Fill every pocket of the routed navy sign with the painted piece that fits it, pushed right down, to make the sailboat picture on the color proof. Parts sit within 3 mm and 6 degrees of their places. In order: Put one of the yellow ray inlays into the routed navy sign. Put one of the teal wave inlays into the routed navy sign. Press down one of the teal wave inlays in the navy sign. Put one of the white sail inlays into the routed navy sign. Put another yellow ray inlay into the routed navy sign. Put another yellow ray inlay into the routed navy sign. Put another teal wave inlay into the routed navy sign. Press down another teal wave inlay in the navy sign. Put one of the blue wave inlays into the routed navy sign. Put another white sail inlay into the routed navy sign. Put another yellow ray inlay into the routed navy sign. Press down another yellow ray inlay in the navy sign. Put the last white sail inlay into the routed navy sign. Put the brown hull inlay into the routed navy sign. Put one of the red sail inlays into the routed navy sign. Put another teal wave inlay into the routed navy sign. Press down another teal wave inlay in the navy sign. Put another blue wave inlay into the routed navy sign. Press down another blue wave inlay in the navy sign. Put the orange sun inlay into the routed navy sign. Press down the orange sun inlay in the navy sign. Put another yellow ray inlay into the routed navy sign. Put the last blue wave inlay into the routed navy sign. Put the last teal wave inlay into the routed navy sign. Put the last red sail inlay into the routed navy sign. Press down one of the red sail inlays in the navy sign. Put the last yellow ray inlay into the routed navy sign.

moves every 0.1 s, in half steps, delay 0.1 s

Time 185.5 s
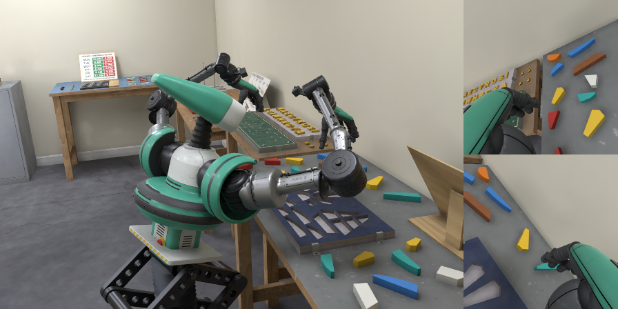C518 R578610604500600499581501559096t515488623i521606624m504606625r487607622l472604602e565602515 L512600679499600501419500442096t515512623i521394624m504394625r487393622l472396602e425592697

hold
R499496498 L499496498
R497486499e503498505 L497486499e506498504
R497474499e502492508 L496474497e509492505
R496466497502500499500e498480505 L496466497502500499500e507480501
R496460497e495474504 L496460497e506474499
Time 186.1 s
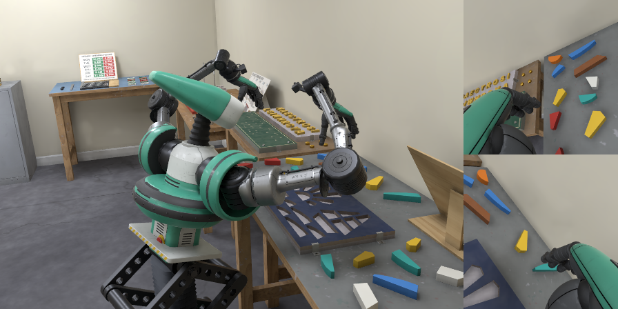C518 R577606604500600500581500559096t515488623i521606624m504606625r487607622l472604602e565601516 L512596679500600501419500442096t515512623i521394624m504394625r487393622l472396602e426591698

R499450498e495468509 L497452499e508470498
R499454498e495466509 L500456500e507468496
R500462500499500498500e494468505 L500460500e505468496
R500468500e495470503 L500466500e500470496
R500466500e494470501 L500466500e498472496
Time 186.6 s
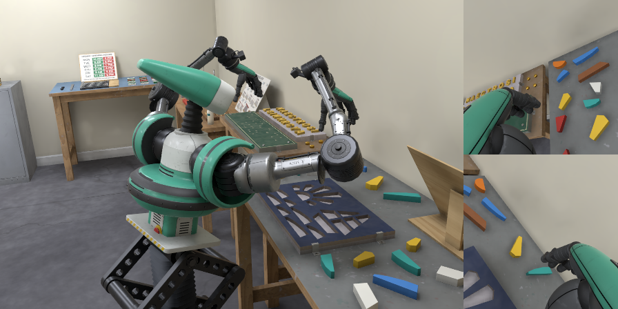C518 R577593604501600500581499559096t515488623i521606624m504606625r487607622l472604602e563591517 L511583678500600501419501442096t515512623i521394624m504394625r487393622l472396602e428581697

R500468500e493470499 L500470500e498472496
R500466500e494468501 L499466498e498470496
R500464500e494466501 L499464498e498468496
R499460498e491462500 L500460500e497464495
R500460500e491462500 L500460500e497464495
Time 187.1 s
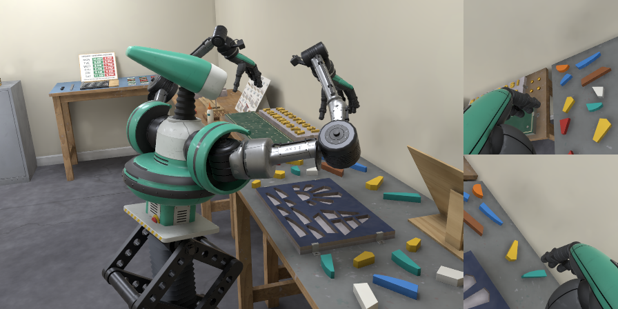C518 R577583604501600500581499559096t515488623i521606624m504606625r487607622l472604602e561582518 L511573678500600501419501442096t515512623i521394624m504394625r487393622l472396602e428572695

R500462500e492464502 L500460500e499464494
R500464500e494466501 L501464502e500468496
R500464500e495466503 L501464502e500468496
R500460500e493466504 L502462499e500466496
R500460500e493464504 L502460499e500464496
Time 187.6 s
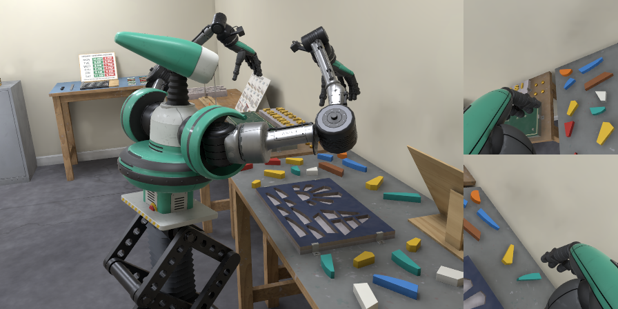C518 R577573604501600500581500559096t515488623i521606624m504606625r487607622l472604602e560572518 L511562679500600501419501442096t515512623i521394624m504394625r487393622l472396602e428562694

R500456500e493460504 L500456500e502462495
R500458500e493460504 L500456500e500462496
R501458502e493460504 L500458500e502462495
R503456501e495460507 L501456502e503462496
R501456502e495462507 L501456502e505464496
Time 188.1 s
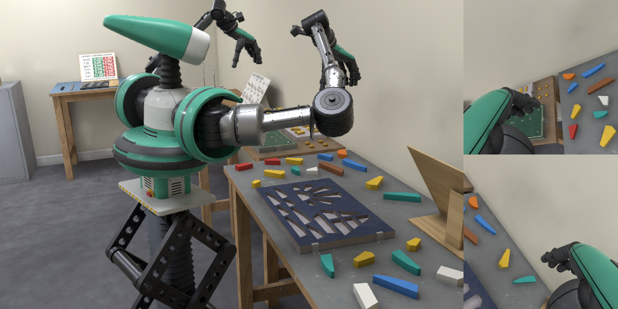C518 R577562604501600500581499559096t515488623i521606624m504606625r487607622l472604602e558564519 L511552679500600501419501442096t515512623i521394624m504394625r487393622l472396602e428554692

R500458500499500503500e495464507 L501458502e505464496
R502460499e496464506 L503460501e505464497
R501464502e495468504 L502464499498500501500e505468497
R501470502e496472502 L500470500e504474498
R500480500e498484505 L501480502e506486499
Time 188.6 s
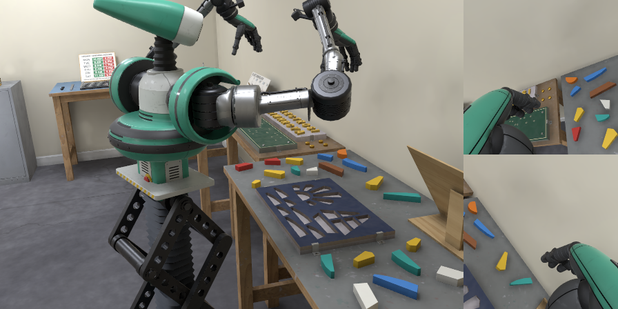C518 R577551604499600499581501559096t515488623i521606624m504606625r487607622l472604602e557552521 L512540679499600501419500441096t515512623i521394624m504394625r487393622l472396602e430543691

R500490500e500500509 L501490502e511500499
Re502506508 Le509504500
hold
hold
hold
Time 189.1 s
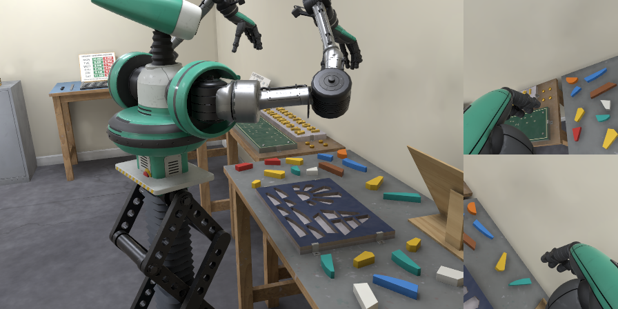C518 R578550604499600499581501559096t515488623i521606624m504606625r487607622l472604602e557553522 L512539679499600500419500441096t515512623i521394624m504394625r487393622l472396602e431543691

hold
Rm500499500
Ri498500500m500488501r500494501l500499500
Ri496500500m500457488r500467498l502482507
Ri495500500m502442464r502438474l505451500
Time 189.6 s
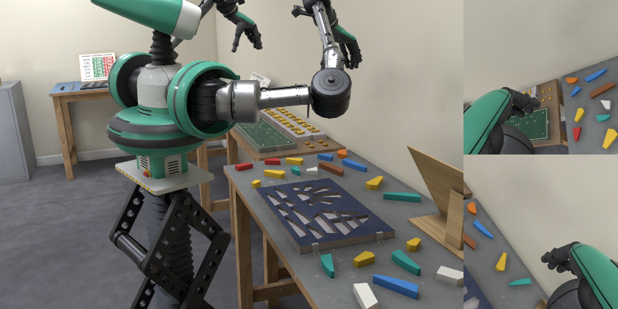C518 R578550604499600499581501559094t515488623i519606624m504589625r487596623l472600604e557552522 L512539679499600501419500441096t515512623i521394624m504394625r487393622l472396602e431543691

Rm502456455r502445453l507438474
Ri498500500m502480465r503469452l505456455
Rr501493472l503484459
Rm500498493r500499491l500499480
Rm500500496r500500498l500501494
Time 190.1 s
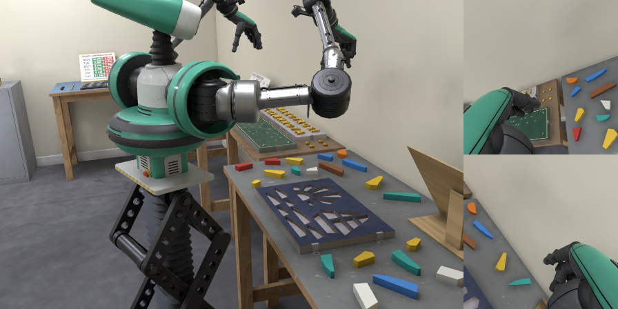C518 R578549604500600499581501559072t515488623i516605624m506543577r490539570l478538562e557552522 L512539679499600501419500441096t515512623i521394624m504394625r487393622l472396602e431543691

R500508491500504500500t500505501i500495501r500501496l500501498
R501526475500512500500t500510501i500490501
R501548457500522500500t500512501i500489501l501500499
R501566439500532500500t500513500i500488500
R502578428500538500500t500512500i500487500
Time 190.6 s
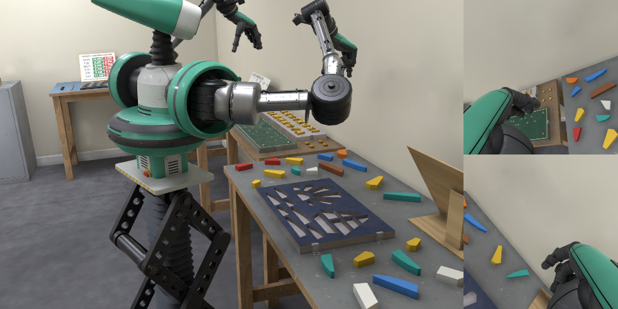C518 R578559596500600500589500545052t515501624i516592625m506544575r490540566l479539560e555557513 L512539679499600500419500441096t515512623i521394624m504394625r487393622l472396602e431543691

R503584420500540500500t500513500i500487500
R503588420499540498500t500514500i500487500
R502588421499542498500t500512500i500489500
R501588420500542500500t500507500m500500499r500500499l500500499
R502588421500540500500t500498500i499500500r501500500l501500500
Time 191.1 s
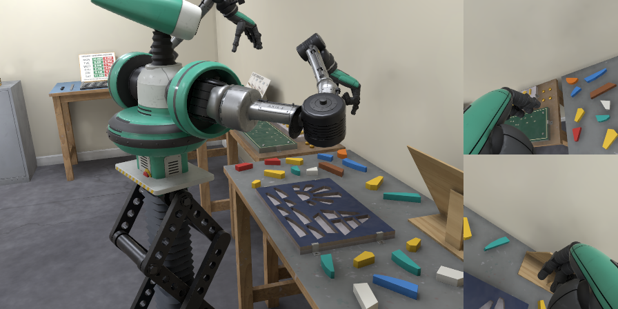C518 R578581576501600500599499512026t515518624i516575625m506544575r490540566l479539560e548562494 L512539679499600500419500441096t515512623i521394624m504394625r487393622l472396602e431543691

R502588421500540500500t500501500i499499500l500500501
R503588420500542500500t501510498i501489498m500500499r500500499l500500499
R503588420497542499500t500501500i500499500m500500501r499500500l499500500
R502588421497542499500t500506499i500494499m500500501l500500499
R503588420500542500500t499497501i499505501l500500501
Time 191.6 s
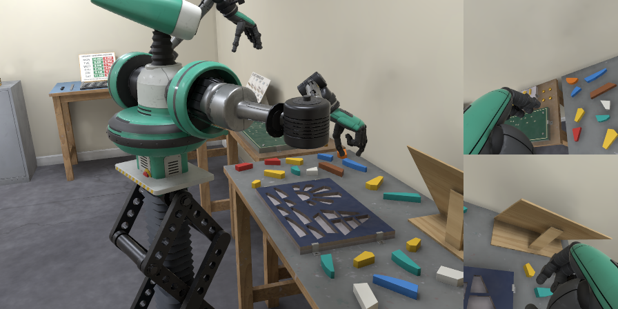C518 R579608552502600500595498469019t516522624i516570625m506543574r490540566l478539559e534557477 L512539679499600501419500441096t515512623i521394624m504394625r487393622l472396602e431543691

R503588420500540500500
R501588420499540498500
R502588421499542498500
R503588420500542500500
R503588420500542500500
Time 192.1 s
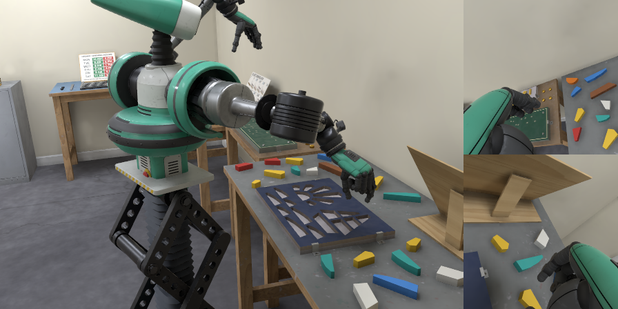C518 R579633531502600499576498436022t515521625i515573625m506543574r490540566l478539560e529554473 L512539679499600501419500441096t515512623i521394624m504394625r487393622l472396602e431543691

R503586425497538499500
R500582437497532499500
R501572457500524500500
R500554478500512500500
R499534494
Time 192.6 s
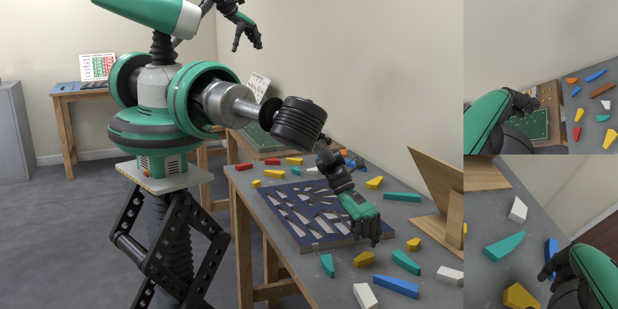C518 R579652516502600498558498418022t515521625i515573625m506543574r490540566l478539560e531558474 L512539679499600501419500441096t515512623i521394624m504394625r487393622l472396602e431543691

R499514498
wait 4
R501498502
hold
hold
R500498500
hold
R500500500
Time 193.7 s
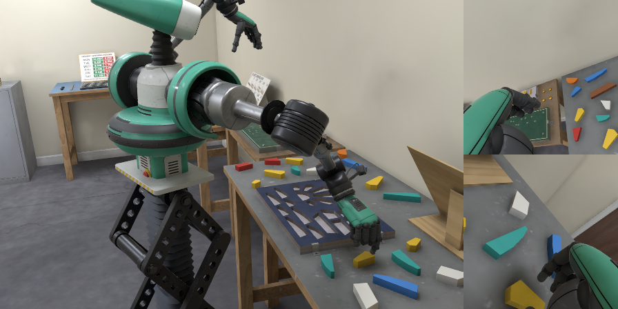C518 R579655516502600498557497418022t515521625i515573625m506543574r490540566l478539560e531560475 L512539679499600501419500441096t515512623i521394624m504394625r487393622l472396602e431543691

R500512500
R500526500t500502500i500498500
R498530501t500505499i500497499m500500499r500500499l501500499
R498526501t500503500i500499500m501500500r501500500l501500500
R500516500499500498500t500505500i500496500m501500500
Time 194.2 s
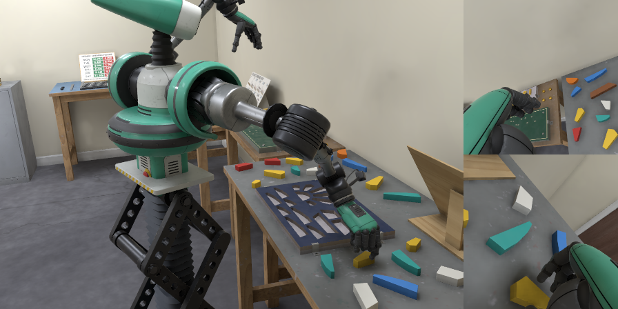C518 R579661516502600498557497418018t515524624i515571625m506543574r490540566l479539559e533564476 L512539679499600501419500441096t515512623i521394624m504394625r487393622l472396602e431543691

Rm500500501
Rt500504500i500496500m499500500
Rt500504500i500496500r499500500
Rt500502500i500498500
Rt500503499i500496499m500500499r500500499l500500499
Rm500500497r500500497l500500498
R500498500t500505499i500495499l500500497
R500478500m500500497r500500497
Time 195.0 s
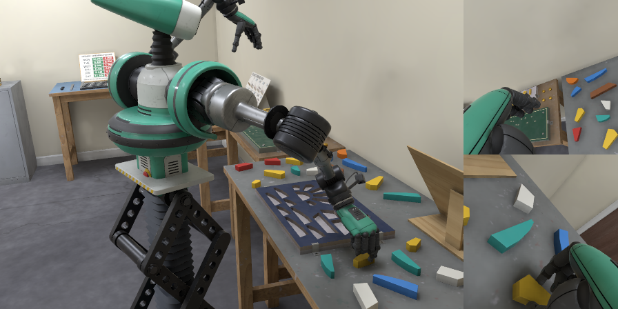C518 R579661516502600498557497418012t515528624i515567625m506543572r490540564l479539558e533564476 L512539679499600501419500441096t515512623i521394624m504394625r487393622l472396602e431543691

R497452504m500500497r500501498l500501498
R485442529r500501498l500501498
R471444563500498500500
R458466592498496501500
R453488612500494500500e537558549
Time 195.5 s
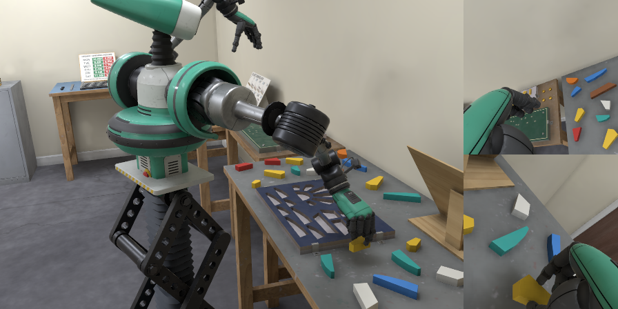C518 R575649525503600497558496419012t515528624i515567625m506543569r490541561l478540555e534564477 L512539679499600501419500441096t515512623i521394624m504394625r487393622l472396602e431543691

R450500620501494502500
R451500622500494500500
R453502621500494500500
R460500622500492500500
R467500623501490502500e534540610
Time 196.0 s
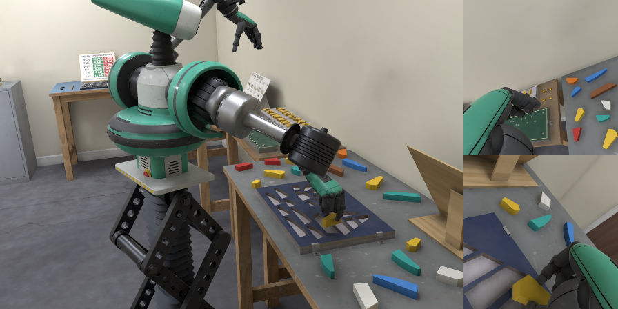C518 R563649558503600498563496422012t515528624i515567625m506543569r490541561l478540555e544584499 L512539679499600501419500441096t515512623i521394624m504394625r487393622l472396602e431543691

R472502625501488502500e539508621
R482500627500486500500e532496625
R489500628500484500500e516502619
R496498629500482500500e502506613
R502498626503480501500e492506606
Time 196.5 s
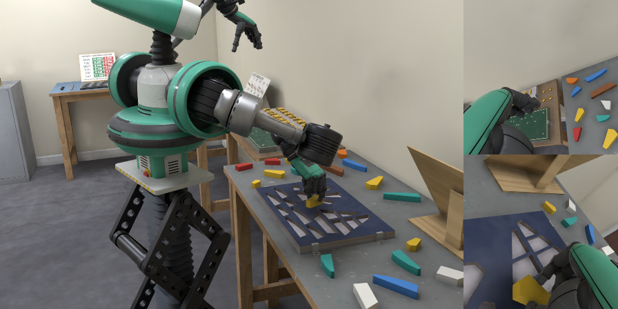C518 R558649592503600497572496431012t515528624i515567625m506543569r490541561l478540555e550586533 L512539679499600501419500441096t515512623i521394624m504394625r487393622l472396602e431543691

R506498626503478501500e484500604
R508500625502478499500e477496603
R510500620502480499500e472492598
R508502607502482499500e469492587 L500500500
R506510575502488499500
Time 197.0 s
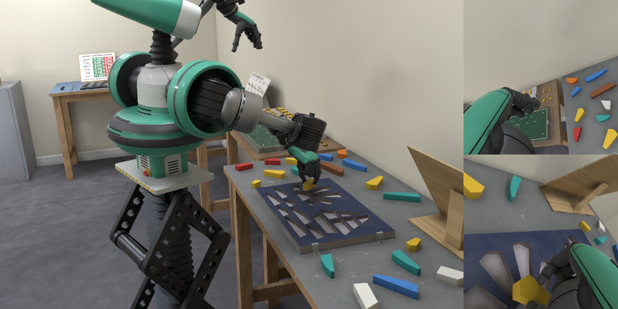C518 R560649626503600497584496446012t515528624i515567625m506543569r490541561l478540555e544585560 L512539679499600501419500441096t515512623i521394624m504394625r487393622l472396602e431543691

R504520540502492499500
R503518514
hold
hold
hold
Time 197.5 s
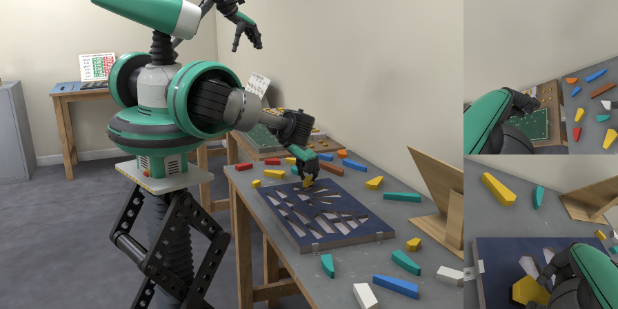C518 R561652634503600498587496450012t515528624i515567625m506543569r490541561l478540555e541585565 L512539679499600501419500441096t515512623i521394624m504394625r487393622l472396602e431543691

hold
hold
R499500498
R499502498
hold
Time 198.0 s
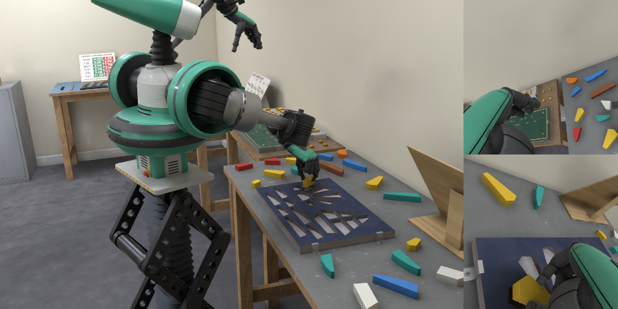C518 R560652634503600498586496450012t515528624i515567625m506543569r490541561l478540555e541585565 L512539679499600501419500441096t515512623i521394624m504394625r487393622l472396602e431543691

hold
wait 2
R497506499503500501500
R497510499
R499512498
R500510500
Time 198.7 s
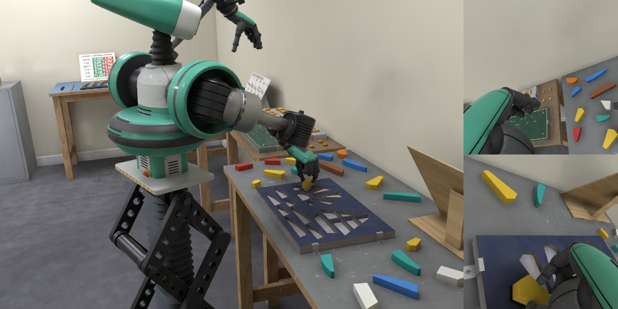C518 R560654634503600499586497450012t515528624i515567625m506543569r490541561l478540555e541586564 L512539679499600501419500441096t515512623i521394624m504394625r487393622l472396602e431543691

R500510500
R500510500
R500510500
R500510500
R500512500
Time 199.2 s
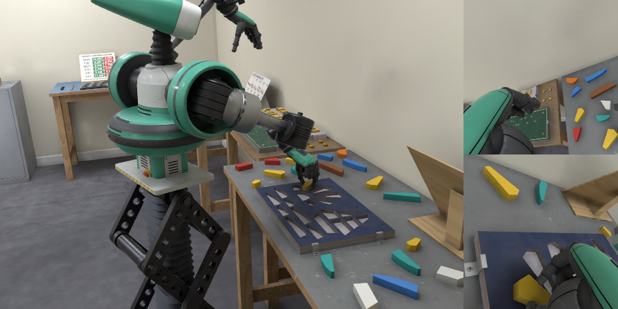C518 R560657634503600499586497450012t515528624i515567625m506543569r490541561l478540555e540588565 L512539679499600501419500441096t515512623i521394624m504394625r487393622l472396602e431543691

R500510500
hold
R499504498
hold
hold
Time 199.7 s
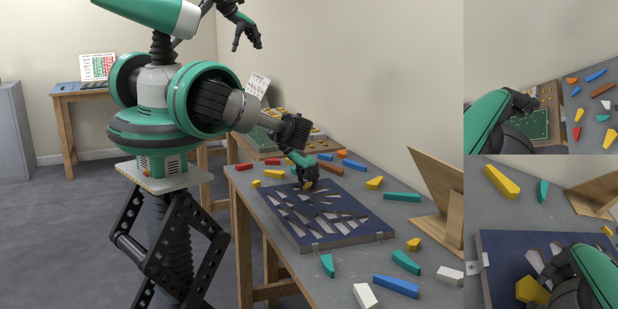C518 R560658634503600500587497450012t515529624i515567625m506543569r490541561l478540555e540588565 L512539679499600501419500441096t515512623i521394624m504394625r487393622l472396602e431543691

R500500500
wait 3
Rt500502499i501497499
Rt500501500i500499500
Rt500499500i500501500
R500500500t500498500i500502500
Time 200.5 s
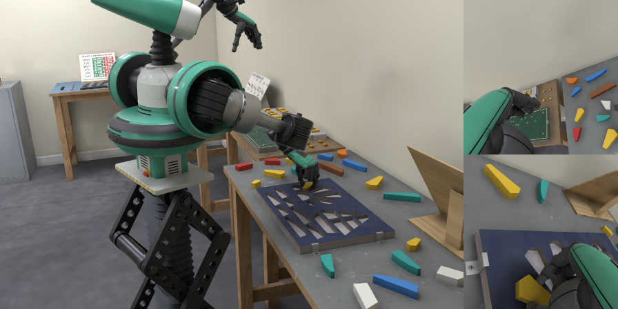C518 R560658634503600499586497450012t515528624i515568626m506543569r490541561l478540555e540588565 L512539679499600501419500441096t515512623i521394624m504394625r487393622l472396602e431543691

Rt500497500i500502500
Rt500497500i500503500
Rt500493500i500504500m500500502r500500501l500500501
Rt501493500i500502500r500500502l500500502
Rt501493500m500499503r500499503
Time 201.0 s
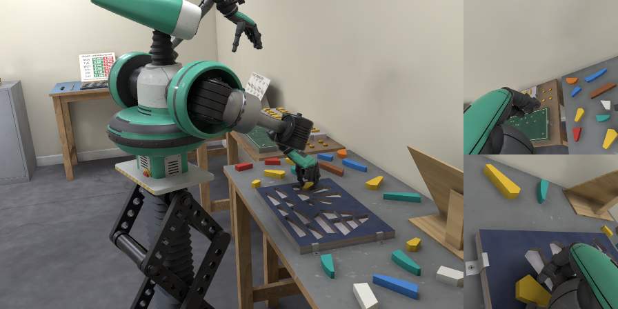C518 R560658634503600499586497450019t515524624i515572626m506543570r490541562l478540556e540588565 L512539679499600501419500441096t515512623i521394624m504394625r487393622l472396602e431543691

Rm500500502r500500502l500500502
R500492500t500497500m500500502r500500502
R501472497m500500502r500500502
R506458481500496500500t500500501i500501500m500500502l501500501
R519458448500492500500t500501500m500501502
